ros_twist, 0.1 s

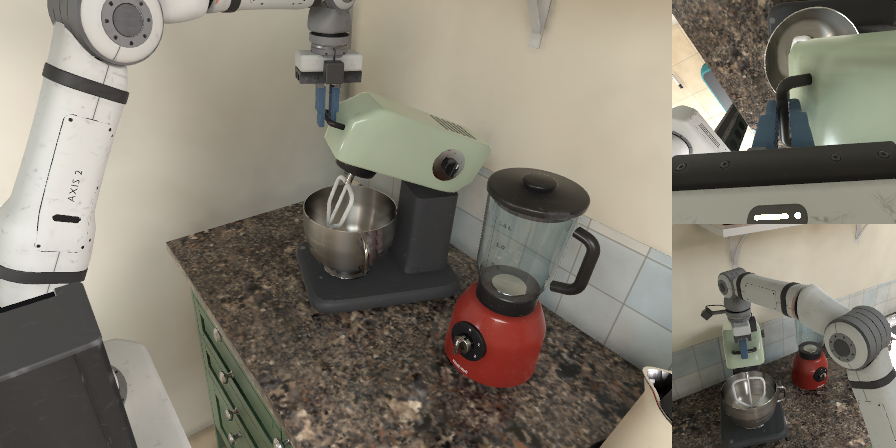R 184 -534 385, 0 2 -100, -33 -95 -2, 11. Camera -518 -60 690, 69 -49 -54, -57 -82 3

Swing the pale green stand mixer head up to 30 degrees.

twist: {linear: {x: -0.026, y: -0.060, z: 0.095}, angular: {x: 0.00, y: 0.00, z: 0.00}}
gripper: {position: 0.000}
